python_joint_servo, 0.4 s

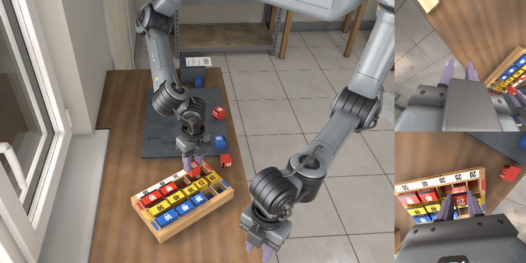R joints 18 31 -63 94 -64 -57 47, 276 -131 102, 0 0 -100, -97 25 0, 32. L joints 5 -2 1 92 -21 -97 20, 460 214 204, 0 0 -100, 0 -100 0, 30. Torso joints 622. Base. Camera 895 374 946, -59 -46 -66, -63 78 1
right.servo_j([0.307, 0.540, -1.099, 1.640, -1.112, -0.992, 0.822])
right.gripper.move(0.032)
left.servo_j([0.092, -0.041, 0.026, 1.599, -0.368, -1.697, 0.346])
left.gripper.move(0.030)
torso.move(0.622)
base.move(0.000, 0.000, 0.000)

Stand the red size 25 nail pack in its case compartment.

right.servo_j([0.307, 0.541, -1.104, 1.633, -1.097, -0.988, 0.808])
right.gripper.move(0.030)
left.servo_j([0.092, -0.041, 0.025, 1.599, -0.367, -1.697, 0.347])
